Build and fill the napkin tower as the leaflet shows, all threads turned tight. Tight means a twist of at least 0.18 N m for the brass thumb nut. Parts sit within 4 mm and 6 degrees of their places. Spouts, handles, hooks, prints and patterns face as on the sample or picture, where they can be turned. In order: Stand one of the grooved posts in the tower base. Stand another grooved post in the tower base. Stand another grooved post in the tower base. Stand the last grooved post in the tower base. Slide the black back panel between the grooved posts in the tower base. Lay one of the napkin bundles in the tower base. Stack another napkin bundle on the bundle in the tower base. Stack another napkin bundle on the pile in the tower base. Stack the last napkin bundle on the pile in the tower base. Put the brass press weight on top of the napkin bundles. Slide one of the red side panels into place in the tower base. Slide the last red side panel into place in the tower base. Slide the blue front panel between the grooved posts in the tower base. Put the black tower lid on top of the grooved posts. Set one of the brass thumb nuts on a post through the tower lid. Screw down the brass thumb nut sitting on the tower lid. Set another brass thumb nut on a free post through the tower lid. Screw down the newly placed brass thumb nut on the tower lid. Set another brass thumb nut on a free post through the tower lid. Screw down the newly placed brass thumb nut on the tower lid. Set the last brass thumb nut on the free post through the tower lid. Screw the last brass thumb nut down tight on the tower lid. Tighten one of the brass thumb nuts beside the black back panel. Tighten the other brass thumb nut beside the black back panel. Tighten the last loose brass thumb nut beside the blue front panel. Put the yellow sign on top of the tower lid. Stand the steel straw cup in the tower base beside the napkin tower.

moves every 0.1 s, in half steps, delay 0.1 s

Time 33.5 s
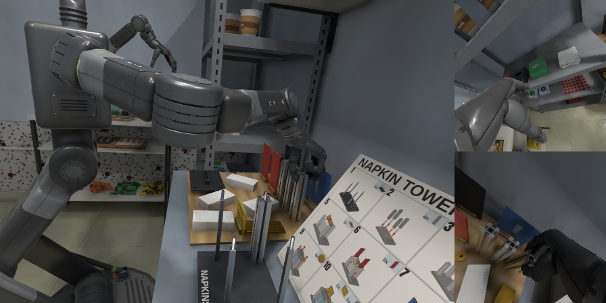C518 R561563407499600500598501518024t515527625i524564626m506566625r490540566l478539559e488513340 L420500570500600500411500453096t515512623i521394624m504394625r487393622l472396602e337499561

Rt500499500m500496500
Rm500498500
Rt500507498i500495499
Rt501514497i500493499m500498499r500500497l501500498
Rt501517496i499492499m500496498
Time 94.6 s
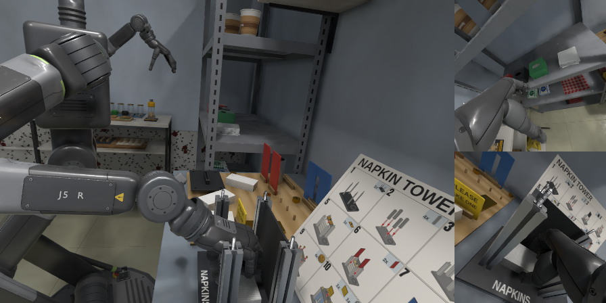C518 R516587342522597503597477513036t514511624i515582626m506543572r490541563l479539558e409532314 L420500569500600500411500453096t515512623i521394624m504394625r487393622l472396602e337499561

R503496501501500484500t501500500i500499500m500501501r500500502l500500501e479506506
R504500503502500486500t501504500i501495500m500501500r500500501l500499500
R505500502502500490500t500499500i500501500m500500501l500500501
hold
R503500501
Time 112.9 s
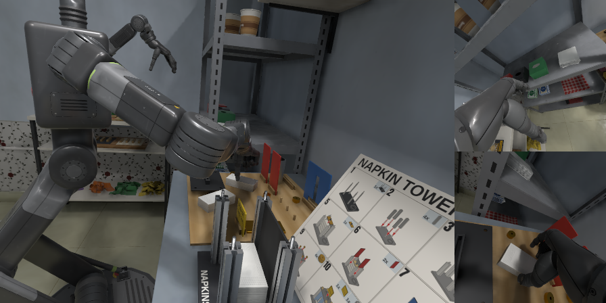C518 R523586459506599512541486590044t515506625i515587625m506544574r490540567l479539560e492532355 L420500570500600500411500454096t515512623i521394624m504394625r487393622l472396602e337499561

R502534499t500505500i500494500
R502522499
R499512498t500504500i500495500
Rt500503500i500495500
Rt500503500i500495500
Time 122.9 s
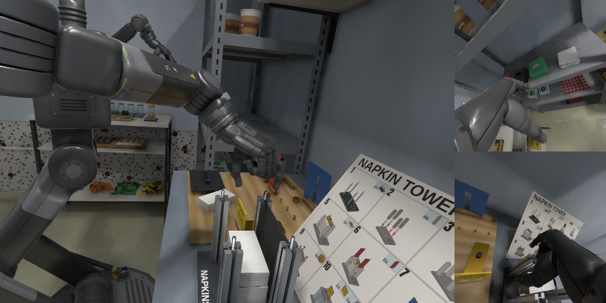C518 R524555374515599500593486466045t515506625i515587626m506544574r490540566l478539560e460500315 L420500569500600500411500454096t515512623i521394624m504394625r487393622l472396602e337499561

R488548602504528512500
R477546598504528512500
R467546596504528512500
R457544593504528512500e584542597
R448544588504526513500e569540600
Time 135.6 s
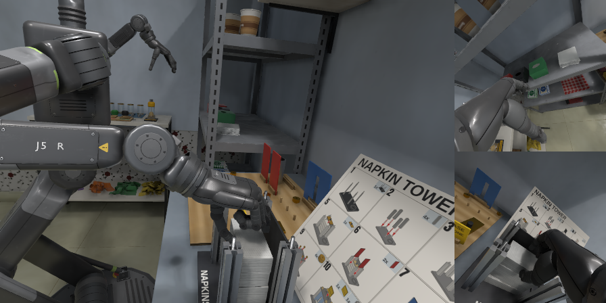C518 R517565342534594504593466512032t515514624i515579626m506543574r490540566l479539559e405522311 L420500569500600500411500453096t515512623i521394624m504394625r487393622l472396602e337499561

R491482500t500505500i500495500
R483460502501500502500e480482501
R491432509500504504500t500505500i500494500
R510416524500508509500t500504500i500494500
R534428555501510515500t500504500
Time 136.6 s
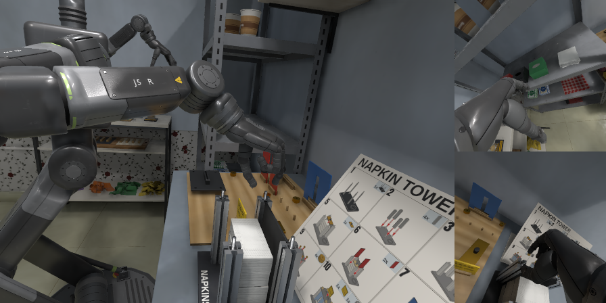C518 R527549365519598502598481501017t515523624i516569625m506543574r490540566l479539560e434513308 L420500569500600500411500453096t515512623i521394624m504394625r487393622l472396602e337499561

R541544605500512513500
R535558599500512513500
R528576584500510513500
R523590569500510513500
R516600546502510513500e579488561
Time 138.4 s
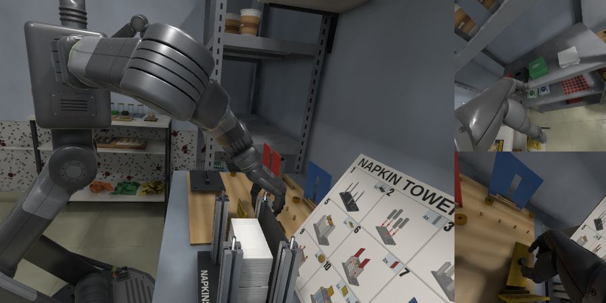C518 R536585394500600500599500486019t515523624i515571625m506543575r490540566l479539560e484502332 L420500570500600500411500453096t515512623i521394624m504394625r487393622l472396602e337499561

R502500499
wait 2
R500516500
R499532498t500503500i500499501
R499536498t500505500i500497501
R500528500t500505500
R501516502t500504500i500494500
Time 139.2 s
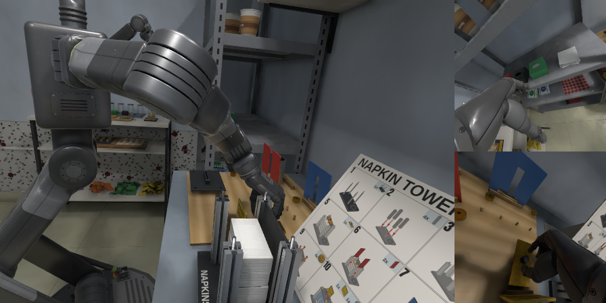C518 R536590394500600500599500486016t515525624i515570626m506543575r490540566l479539560e485503334 L420500570500600500411500454096t515512623i521394624m504394625r487393622l472396602e337499561

Rt500504500i500494500
Rt500504500i500494500
Rt500504500i500493500
Rt499504500i500493500
Rt500502500i500498499
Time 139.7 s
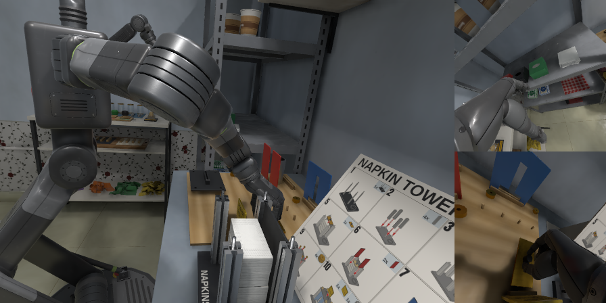C518 R536592394500600500599500486006t515532624i515562626m506543575r490540566l479539560e485504335 L420500570500600500411500453096t515512623i521394624m504394625r487393622l472396602e337499561

Rt500507498i501491497m500500499l500500499
Rt502515495i503484494m500500497r500500497l500500497
Rt502520493i504479492l501500497
R500490500500498500500m500500497r500500497
R500472500t502520493i503479492m500500497r500500497l501501497
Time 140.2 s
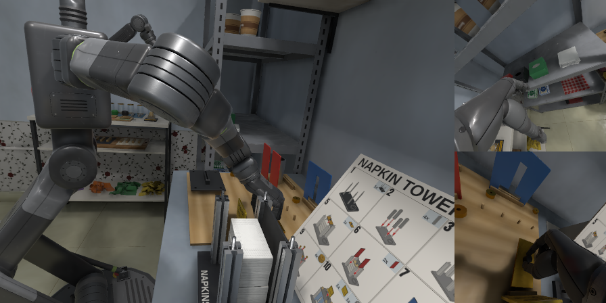C518 R536592394500600500599500486003t515533624i517559626m506544572r490540563l479539557e485504334 L420500570500600500411500454096t515512623i521394624m504394625r487393622l472396602e337499561

R502446499500490500500m500500497
R501424497500478500500m500500497r500500497l500500498
R497408495500468500500m500500497r500501497l500500498
R496404493500464500500
R496406488500462500500m500500497r500501498l500501498
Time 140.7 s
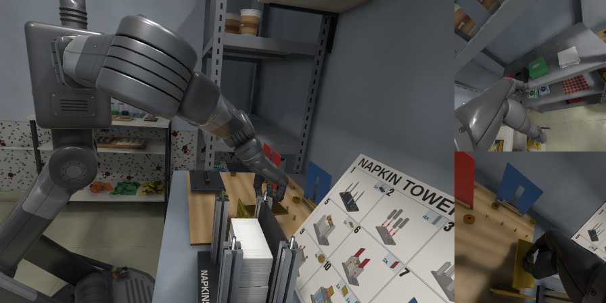C518 R536573393500600500600500506004t515533624i516559626m506544567r490541558l479540554e476501325 L420500570500600500411500454096t515512623i521394624m504394625r487393622l472396602e337499561

R495412485500462500500
R495422480500462500500t504521492m500500497r499501498l500501498
R493426477500460500500
R490434471500460500500
R488440468500460500500t503520493m500501499r500502499
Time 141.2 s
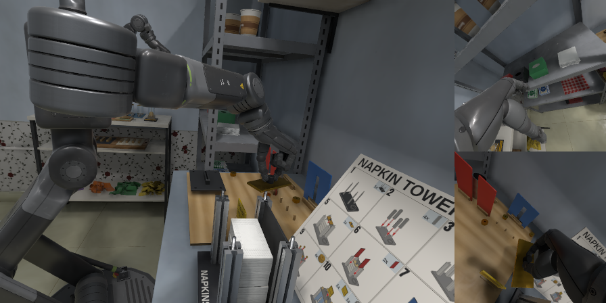C518 R534554388500600500592500539003t515533624i516559626m506544564r490542556l478541551e463502316 L420500569500600500411500454096t515512623i521394624m504394625r487393622l472396602e337499561

R487448464500462500500
R486456458500462500500e462520486
R484464454500462500500e464524486
R481472449500460500500
R481480443498460501500
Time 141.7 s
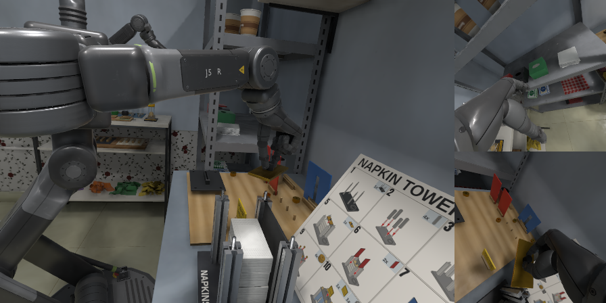C518 R530543377500600501574499568004t515533624i516559626m506545563r490543556l478541551e453507312 L420500569500600500411500453096t515512623i521394624m504394625r487393622l472396602e337499561

R478488437498460501500
R477494436498462501500
R476500434500462500500
R475502432500460500500
R476502429500460500500
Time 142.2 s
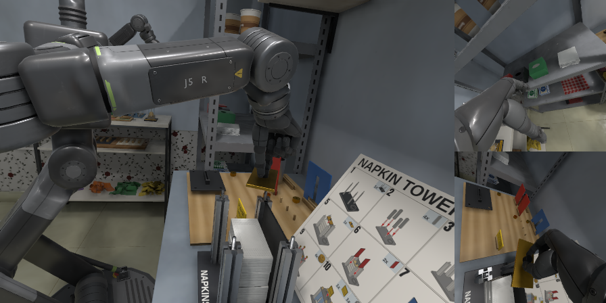C518 R524543361500600501549499587004t515533624i516559626m506545563r490543556l478541551e446510310 L420500569500600500411500454096t515512623i521394624m504394625r487393622l472396602e337499561

R476500429498462501500e488514499
R475500432498462501500
R481506443498466501500
R486516458498472501500
R493516477498482501500
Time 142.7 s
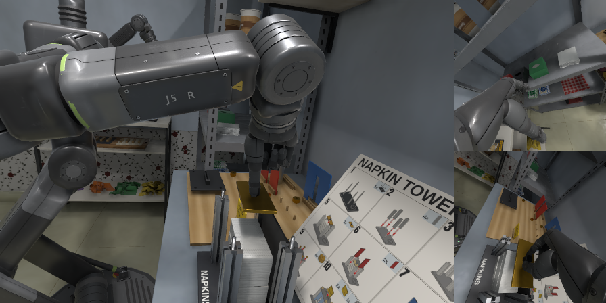C518 R518545343500600500517500599004t515533624i516559626m506545563r490543556l478541551e443512309 L420500569500600500411500454096t515512623i521394624m504394625r487393622l472396602e337499561

hold
R501500502
hold
hold
hold
R501498502500498500500
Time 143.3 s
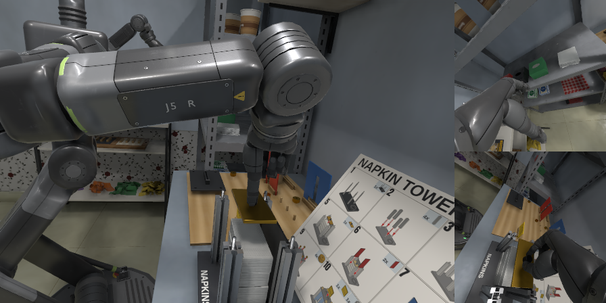C518 R517546342500600500514500599004t515533624i516559626m506545563r490543556l478541551e444512309 L420500569500600500411500453096t515512623i521394624m504394625r487393622l472396602e337499561

hold
hold
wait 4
R503496505
hold
hold
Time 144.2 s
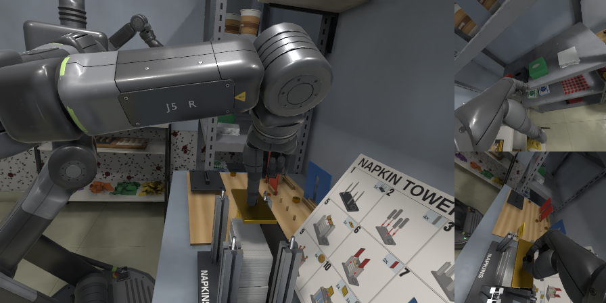C518 R517546342500600500513500599004t515533624i516559626m506545563r490543556l478541551e444512310 L420500569500600500411500453096t515512623i521394624m504394625r487393622l472396602e337499561

hold
R502512504502504499500
R504528503503508496500
R504540503503506496500
R504544503
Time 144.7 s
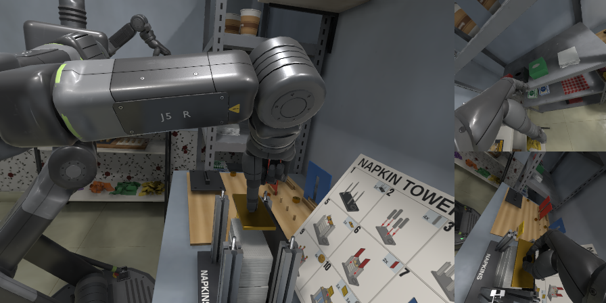C518 R518551342502600502516498599004t515533624i516559626m506545563r490543556l478541551e442513309 L420500569500600500411500454096t515512623i521394624m504394625r487393622l472396602e337499561

R504544503
R504538503
R502526504
R501516502e498508501
R500508500
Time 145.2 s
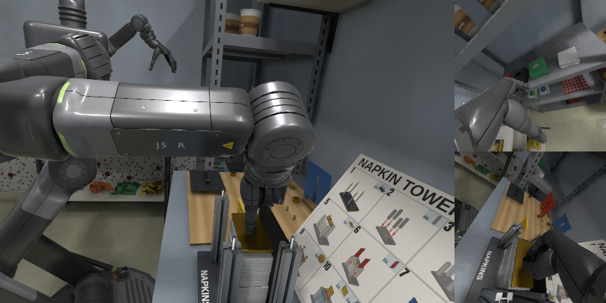C518 R518560342502600502516498599004t515533624i516559626m506545563r490543556l478541551e441513309 L420500569500600500411500453096t515512623i521394624m504394625r487393622l472396602e337499561

R501500502
hold
hold
hold
R501498502t502511497i502490497
R501496502t501500500i500499500
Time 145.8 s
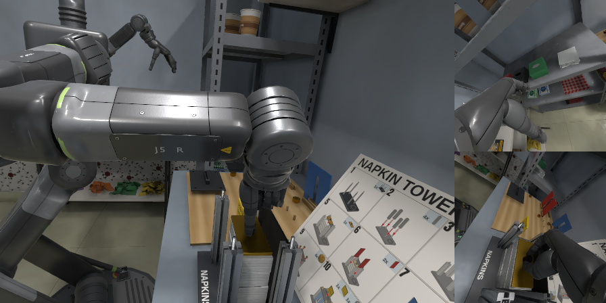C518 R518561342502600502516498599004t516533624i516559626m506545563r490543556l478541551e441514309 L420500569500600500411500453096t515512623i521394624m504394625r487393622l472396602e337499561

Rt500499500i500501500
R501492502t500499500i500501500
R501476502t500498499i500502499
R501460502i499502500
R502452504t500495500i499507499m500498503r500498504l500500502
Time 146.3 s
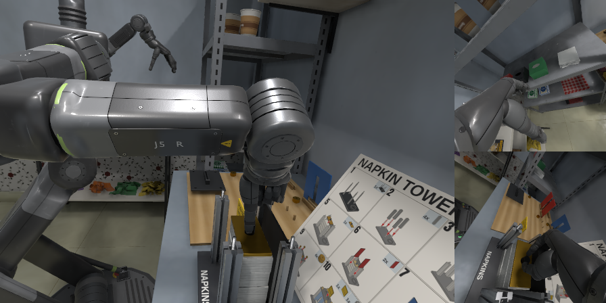C518 R518557342502600502516498599008t516530624i516562626m506545563r490543556l478541551e441514309 L420500569500600500411500454096t515512623i521394624m504394625r487393622l472396602e337499561

R501454502t499497501i499505500m500498505l500499503
R503470501m500499507r500498507l501498506
Rr500500504
Rm500500503r500500504l500500503
Rm500500502l500500502
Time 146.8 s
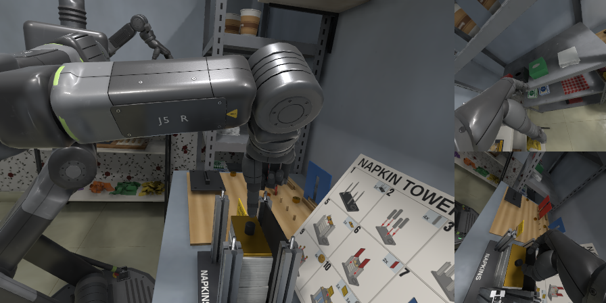C518 R518550342502600502516498599013t515527625i515568626m507543570r490541563l479539557e442513309 L420500569500600500411500453096t515512623i521394624m504394625r487393622l472396602e337499561

Rm500500502r500500502l500500502
Rt500499500i500501500m500500503
Rt500491501i500511502m499499511
Rt500477501i502523501m498511533
Rt500469500i506531499m498539548r500499501
Rt500472497i506524497m499561539
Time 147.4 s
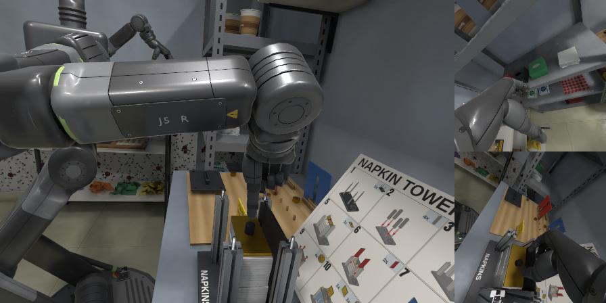C518 R518551342502600502516498599028t515518626i515579628m506542586r490541565l478539559e442513309 L420500569500600500411500454096t515512623i521394624m504394625r487393622l472396602e337499561

Rt500482497i507515497m501545520
Rt500492498i504506498m502526502
Rm502511499
hold
hold
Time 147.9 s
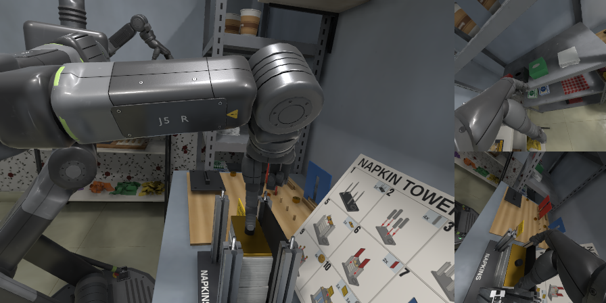C518 R518551342502600502516498599096t515489623i524603625m506602625r490540566l478539559e442513309 L420500569500600500411500454096t515512623i521394624m504394625r487393622l472396602e337499561

R503480505500504500500t500505501i500496500m500492500
R505462515500512500500t500511501i500490500m500487500
R512456543502522499500t500515501m500487500
R522466572502528499500t500513500i500495498m500488500e510498502
R529482595502532499500t500511500i500494499m500488500e518498505
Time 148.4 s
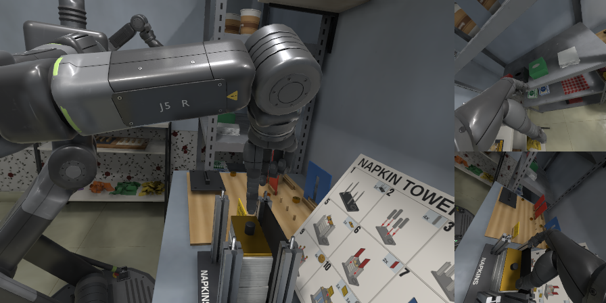C518 R519545346502600502524497597079t515499624i523593626m507594625r490540566l478539559e442512309 L420500569500600500411500453096t515512623i521394624m504394625r487393622l472396602e337499561

R533498607502532499500t500512500i500489500m500488500
R534506610502532499500t500513500i500487500m500488500
R532510609502532499500t500511500i500488500m500488500
R533508611504534498500t500509500i500488500m500488500
R532508609503534496500t500509500i500488500m500489500
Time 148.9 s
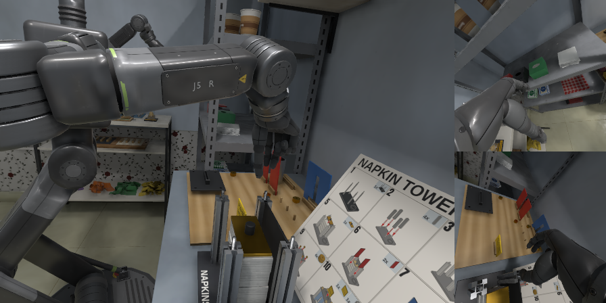C518 R528544375504600502553496585041t515519624i523577625m506573625r490540566l478539559e453507312 L420500569500600500411500454096t515512623i521394624m504394625r487393622l472396602e337499561

R534510608503532496500t500509500i500489500m500495500
R534510610504532498500t500503500i500495500m500496500
R534510610504532498500t500504500i500497500
R534510610501532497500t501506498i500497499m500496499
R534510608501534497500t500502500i500499500m500499500
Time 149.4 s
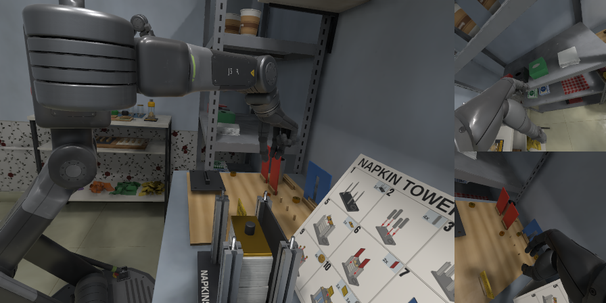C518 R535546400506600503573494568023t515527625i523565625m506565625r490540566l478539559e468499319 L420500569500600500411500453096t515512623i521394624m504394625r487393622l472396602e337499561

R533508607504534498500m500501500
R534506608504534498500e586464596
R534508608504534498500
R533506607501532497500
R531506607502532499500t500501500
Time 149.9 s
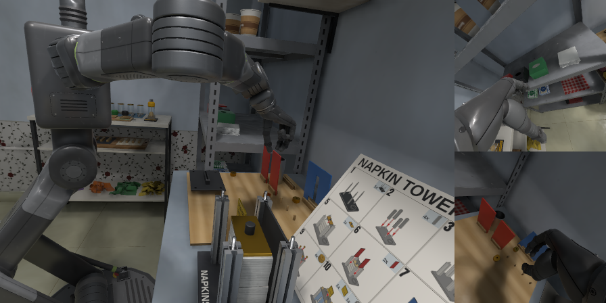C518 R544548428508600502589492545021t515529625i523564625m506564625r490540566l478539559e490491342 L420500570500600500411500453096t515512623i521394624m504394625r487393622l472396602e337499561

R529508604504532498500
R527510591504530498500
R519520562501522497500e525504581
R510526529501512497500e512504547
R502520504e504504518
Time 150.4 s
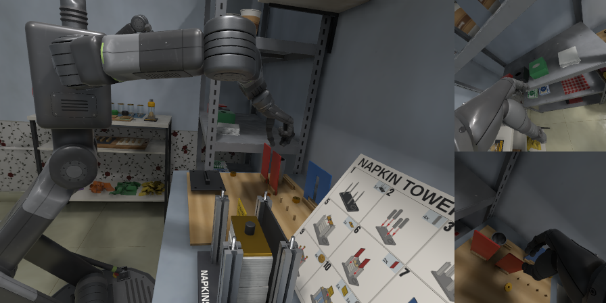C518 R551551452509600502597490521020t515530625i523564625m506565625r490540566l478539559e503490370 L420500570500600500411500453096t515512623i521394624m504394625r487393622l472396602e337499561

R500508496e501504502
hold
hold
hold
hold
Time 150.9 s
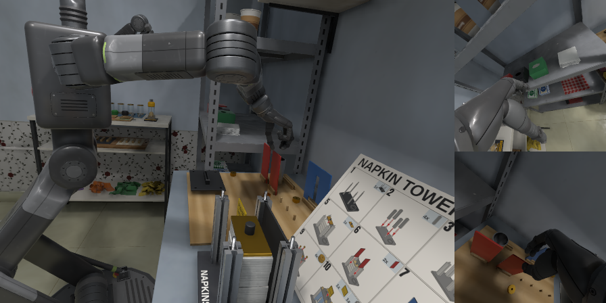C518 R551554453510599502598490519020t515530625i523564625m506565625r490540566l478539559e503490372 L420500570500600500411500454096t515512623i521394624m504394625r487393622l472396602e337499561

hold
R499498494
hold
hold
hold
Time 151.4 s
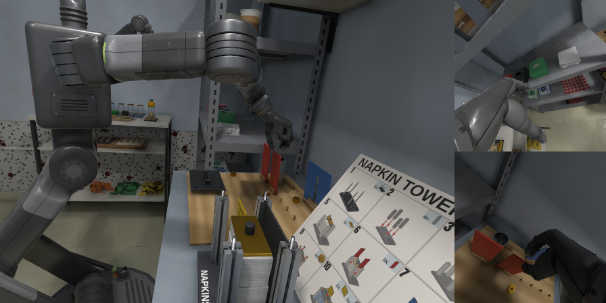C518 R551554453510599502598490519020t515530625i523564625m506565625r490540566l478539559e503490372 L420500570500600500411500453096t515512623i521394624m504394625r487393622l472396602e337499561

R500510496501502502500
R501522493
R502530495
R501532497t500503500i500497500m500498500
R499528498t500505500i500495500m500496500
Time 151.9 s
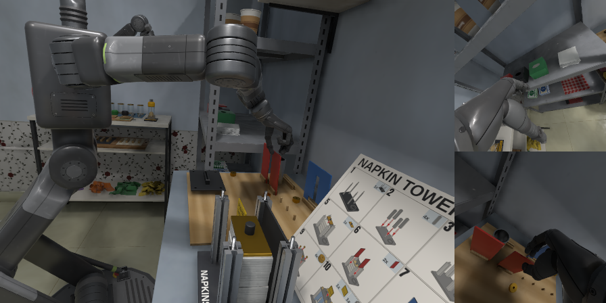C518 R551560452509600502598490518019t515530625i523564626m506564625r490540566l478539559e504493372 L420500570500600500411500454096t515512623i521394624m504394625r487393622l472396602e337499561

R499520498t500505500i500495500m500496500
R499508498t500505500i500494500m500495500
Rt500505500i500494500m500495500
Rt500505500i500494500m500495500
Rt500505500i500494500m500495500
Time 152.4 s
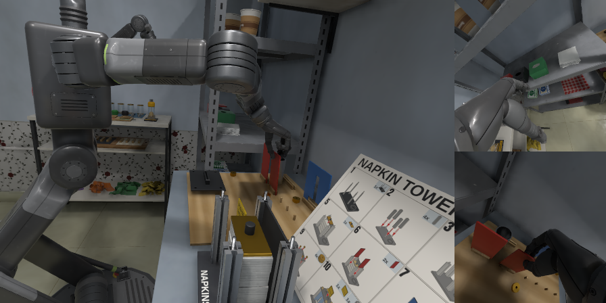C518 R551563452510600502598490518004t515537625i524556626m506557625r490540566l478539559e504495372 L420500570500600500411500454096t515512623i521394624m504394625r487393622l472396602e337499561

Ri500497500m500495500
Rt500500499i500499499m500495500
R501500497t500507498i499496498m500499499
Rt501512496i499494498m499498498r500500498l501500498
Rt501516495i498493498m499497497r500500497
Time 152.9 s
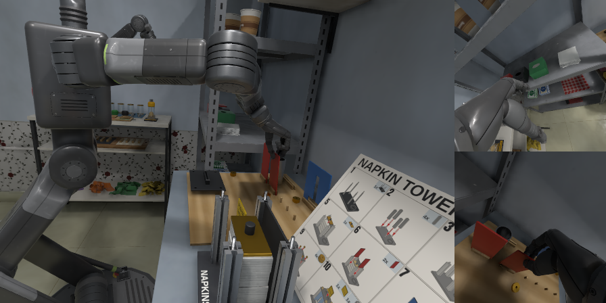C518 R551563452510600502598490518000t515539625i524553626m506554625r490540565l479539559e504495372 L420500570500600500411500454096t515512623i521394624m504394625r487393622l472396602e337499561

R499490498t501514495l501500497
R499472498i498492497r500500497
R497454490500494500500r500500497l500500498
R491444478499486498500m500495498l500500498e488472461
R483446457497478499500r500500497l500501498e479474435
